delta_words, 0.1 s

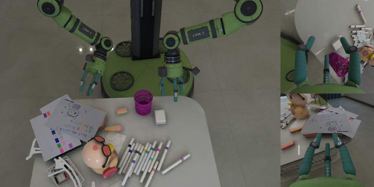R -226 922 664, -27 25 -93, -87 -48 12, 36. L 135 908 631, 7 85 -53, 10 -53 -84, 76. Camera 980, 0 82 58, 100 0 0

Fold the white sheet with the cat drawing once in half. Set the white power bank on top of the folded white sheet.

R right 0 tipaway 0 L right 0 tipaway 0
